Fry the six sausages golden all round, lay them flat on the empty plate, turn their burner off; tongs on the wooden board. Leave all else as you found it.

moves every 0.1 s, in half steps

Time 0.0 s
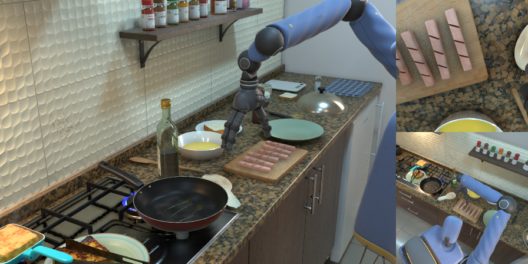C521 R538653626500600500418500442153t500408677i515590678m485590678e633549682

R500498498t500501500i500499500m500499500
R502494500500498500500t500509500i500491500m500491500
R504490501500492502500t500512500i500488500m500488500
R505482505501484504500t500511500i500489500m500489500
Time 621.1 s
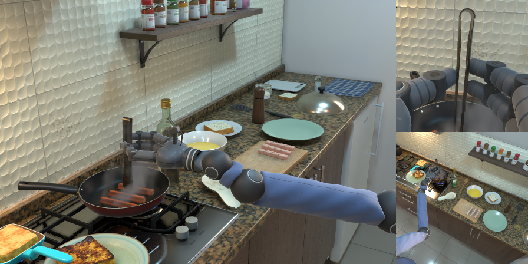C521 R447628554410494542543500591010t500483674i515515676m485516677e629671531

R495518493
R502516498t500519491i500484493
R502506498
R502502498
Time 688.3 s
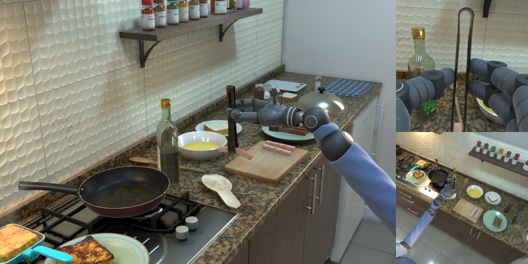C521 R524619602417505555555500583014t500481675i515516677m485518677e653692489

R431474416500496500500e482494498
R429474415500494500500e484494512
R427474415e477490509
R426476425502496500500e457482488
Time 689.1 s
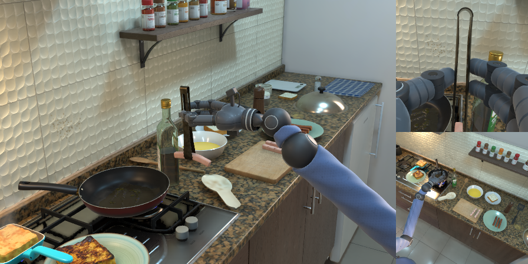C521 R487610569413505550550500587014t500481675i515516677m485518678e639686491

R401480454500494500500e432462499
R399484454500494500500e434460495
R405492459500496502500e442464496
R409510459501496504500
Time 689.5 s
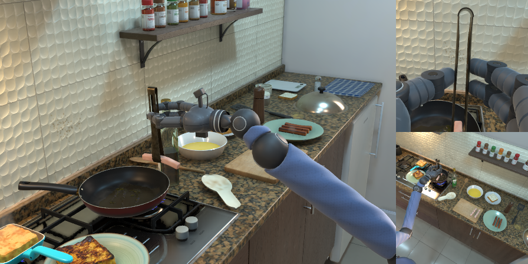C521 R465609560412504547547500588014t500481675i515516677m485518678e625677490

R414530464503494505500
R420550467503494506500
R427564470503494508500
R443570474503496508500
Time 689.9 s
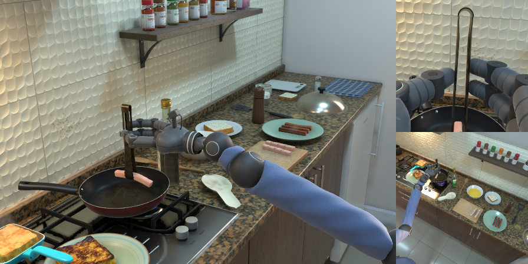C521 R448620554410499544544500590014t500481675i515516677m485518678e620674488

R460568480503496506500e501500506
R482562487e509506509
R499550496e511508506
R503532496e506504503
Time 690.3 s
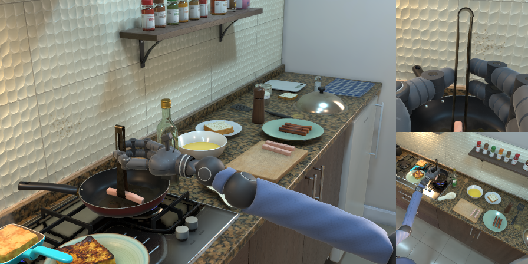C521 R444633553410496543543500590014t500481675i515516677m485518678e622675488

R503516496t500508497i500493497m500494498e502500502
Rt500503499i500498499m500498499e497498504
Rt500499500i500501500m500501500
R500498498t500498500i500502500m500502500
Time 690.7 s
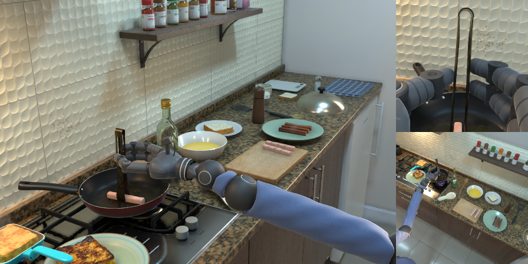C521 R444635552410497543543500590018t500479676i515518677m485520678e623676488

hold
R502498498
R502496498i500498499
R502488498t500503499
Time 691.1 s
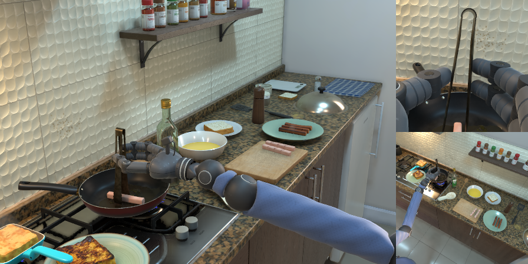C521 R444635553410497543543500590023t500476676i515520678m485522678e623676488

R503476496t500504499i500497499m500498499
R505458495t500505498i500497499m500497499
R511444491i500496499m500496499
R528436484t500505498
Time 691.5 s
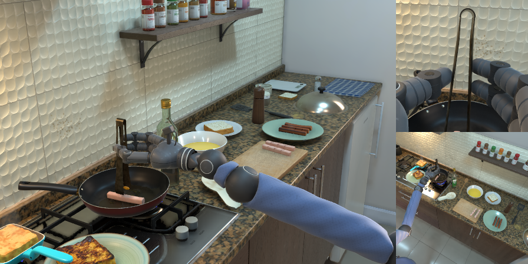C521 R446626552410497543543500590022t500477676i515520678m485522678e621675488

R546440476t500505499m500496499
R544454476t500505499i500496499m500496499e515512494
R533470482500502500500i500496499m500496499e514510516
R517484492t500505498e507504521
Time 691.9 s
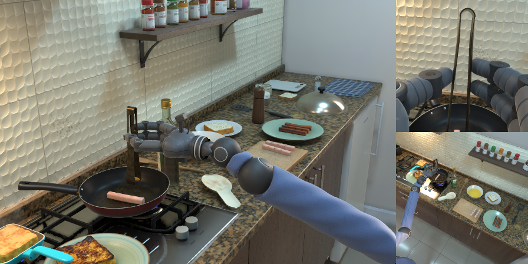C521 R454618548410497544544500590020t500478676i515519677m485521678e625677487

Rt500505498i500495499m500496499
hold
R501494496i500495498
Rm500496498
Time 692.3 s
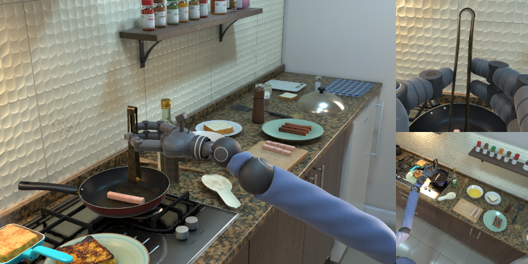C521 R454618548410497544544500590019t500479675i515518678m485521678e625677488

hold
hold
R502496498i500497499
Rm500498500
hold
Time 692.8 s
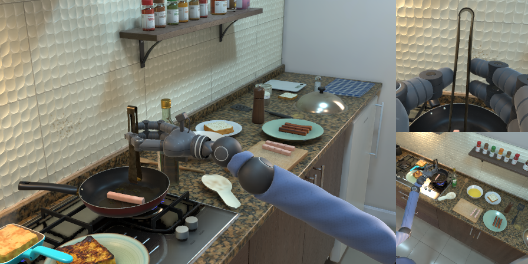C521 R454617548410497544544500590018t500479675i515518677m485520677e625677488

hold
Ri500497499
hold
R508490501500500498500
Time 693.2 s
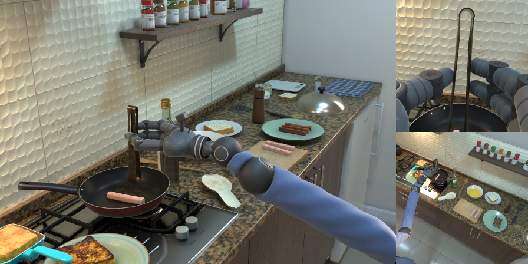C521 R454617548410497544544500590018t500479675i515518677m485520677e625677488

R518478513499500496500i500497499
R535464527497502494500m500498500
R553456544495504491500
R570464552497506492500
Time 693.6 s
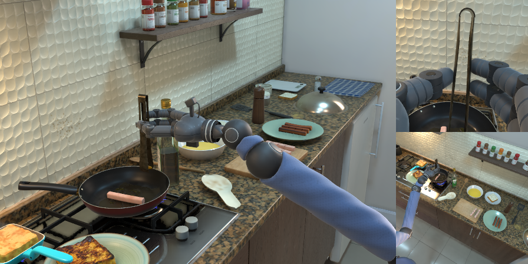C521 R463610556411503545545500589019t500479675i515518677m485521678e625677490

R581486554499506496500i500497499m500498499e533520525
R587500555e549530525
R589506555500504500500t500504499e553530524
R589506555500506500500e556528522
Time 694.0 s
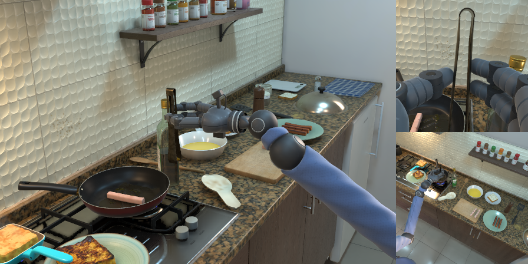C521 R482611568412505548548500588019t500479675i515518677m485521678e635683495

R588506553500506500500e556526522
R588506553502506500500e558526522
R590506553502506500500e559526524
R590506553
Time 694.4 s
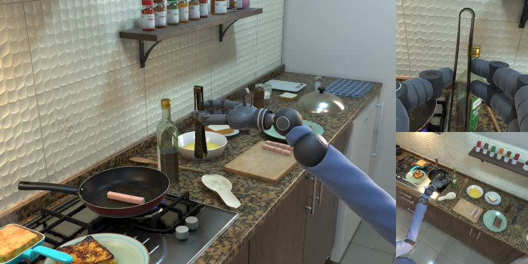C521 R501613580414504552552500586019t500479675i515518677m485521678e648689499

R590506553500504502500m500497499
R589506555500506502500
R590508553500506500500
R588508553500506500500e568516534
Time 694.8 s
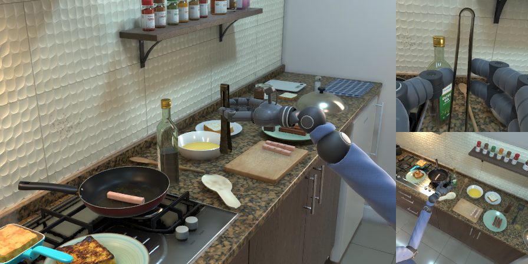C521 R519615591416504554554500584019t500479675i515518677m485521678e661694504

R590508553e572514536
R591508555502504500500e572512532
R589510555502506500500e573510530
R590508553500506500500
